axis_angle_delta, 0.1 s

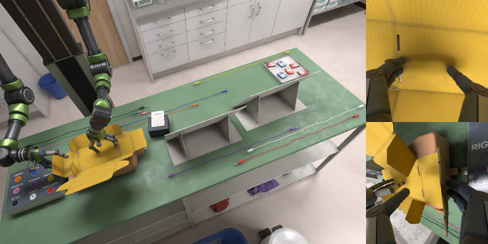R 558 -158 138, 17 60 -78, -11 -77 -62, 74, tips 0 -44 144, 12 45 145, -12 49 149. L 564 63 104, 13 0 -99, -6 -100 -1, 86, tips 0 49 145, 12 -51 147, -12 -56 145. Base. Camera 1289 302 1078, -57 17 -81, 41 91 -9

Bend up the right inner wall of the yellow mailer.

right position: 0.4 0.4 -0.5; rotation: -0.08 -0.69 -0.72 1.0; gripper: 7.1; thumb: 0.0 0.0 0.0; index: 0.0 -0.2 0.0; middle: 0.0 -0.5 -0.1
left position: -0.3 0.0 -1.4; rotation: 0.93 0.37 0.05 0.7; gripper: 8.5; thumb: 0.0 0.2 0.1; index: 0.0 0.0 0.0; middle: 0.0 0.6 0.2
base: 0.0 0.0 0.0
